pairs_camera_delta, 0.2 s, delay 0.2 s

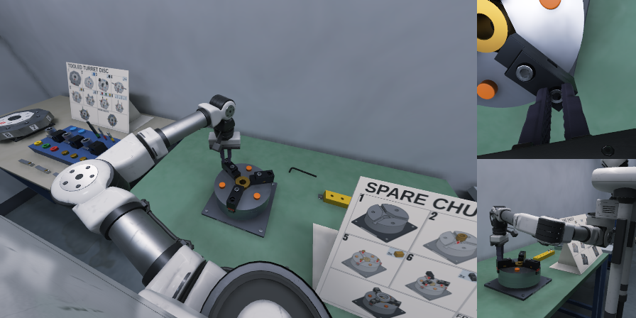R -49 2 646, 0 72 70, -100 1 -1, 13. Base. Camera 614, 0 -72 -70

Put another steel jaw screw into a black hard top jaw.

position x=+0 y=+1 z=+2 rotation rx=-0.1 ry=+38.5 rz=+37.5 grip=-13 | base forward=+0 left=+0 turn_left=+0.0
